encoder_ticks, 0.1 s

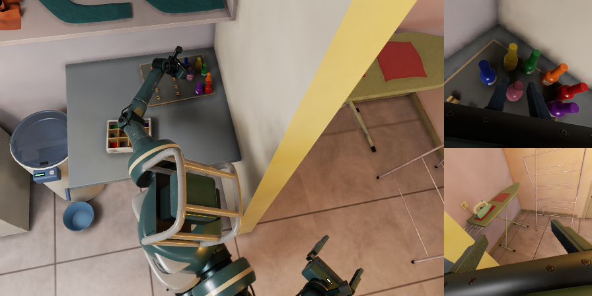R joints 23 66 41 142 -95 90 33, 353 -315 485, 91 24 -33, 24 -97 -5, 110. L joints -3 54 29 65 -107 54 -36, 435 703 83, 71 11 -69, 15 -99 0, 32. Torso joints 483. Base. Camera -42 -220 1433, 27 33 -91, 85 -52 6
2313,2804,2517,3664,973,3069,2427,110,2009,2664,2381,2783,827,2661,1634,32,483,0,0,2048

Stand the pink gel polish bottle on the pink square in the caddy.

2313,2804,2517,3664,973,3069,2426,110,2016,2663,2375,2775,828,2657,1629,32,483,0,0,2048
